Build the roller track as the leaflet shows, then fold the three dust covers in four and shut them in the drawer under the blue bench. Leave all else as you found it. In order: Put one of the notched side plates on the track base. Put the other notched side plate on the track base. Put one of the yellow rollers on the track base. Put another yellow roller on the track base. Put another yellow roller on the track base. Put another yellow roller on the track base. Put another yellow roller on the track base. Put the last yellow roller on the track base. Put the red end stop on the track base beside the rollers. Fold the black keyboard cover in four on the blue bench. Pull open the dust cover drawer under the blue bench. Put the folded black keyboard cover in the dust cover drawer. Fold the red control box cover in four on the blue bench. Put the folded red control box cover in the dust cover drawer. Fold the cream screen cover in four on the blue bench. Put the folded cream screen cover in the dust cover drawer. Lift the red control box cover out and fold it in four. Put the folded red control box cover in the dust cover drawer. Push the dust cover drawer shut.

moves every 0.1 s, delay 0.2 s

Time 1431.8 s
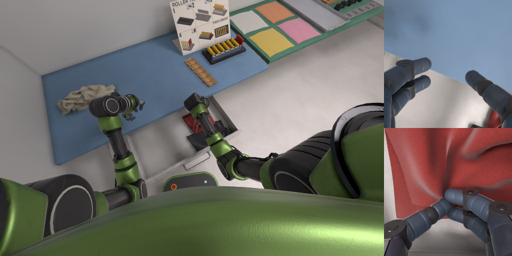C566 R513706373493599513419502442000t500496641i512505644m488505644e542652279 L428661348487597523567491574039t500529646i512473647m488473647e441654251 E491566

R498501506
hold
hold
R500500500501499500500
hold
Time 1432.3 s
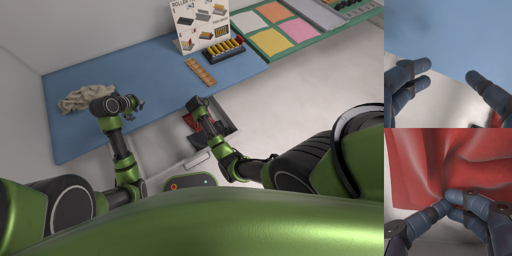C567 R512708370489597521423505436000t500496641i512505644m488505644e544654270 L429662341487597523567491574039t500529646i512473647m488473647e442656244 E491566

hold
hold
R501500499499501501500
R501501500497502502500t500520488
R501502500496503502500t500514493i500488495m500488495
R501502501496503502500t500501500i500498500m500499500
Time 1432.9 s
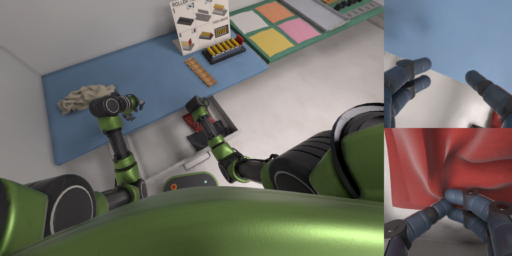C567 R511708370488597521424505436000t500496641i512505644m488505644e544654270 L429662341487597523567491574039t500529646i512473647m488473647e442656244 E491566

R501502500496503502500t500492503i500505502m500506502
R502501500496503502500t500488504i500509502m500509503
R501501500497503502500t500488504i500509502m500510503
Rt500492502i500507501m500506501
R501500500m500504500
